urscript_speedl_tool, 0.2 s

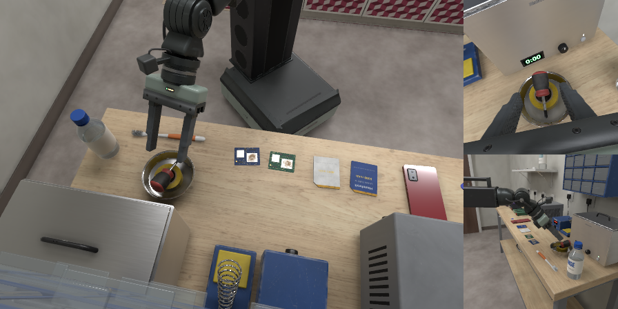R -148 512 267, -25 73 -63, -92 2 39, 61. Camera 1515, -2 89 45, 100 3 0

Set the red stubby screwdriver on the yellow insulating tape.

speedl(in_tool([-0.101, 0.000, -0.143, -0.01, 0.19, -0.01]), a=5)
rq_move(107)
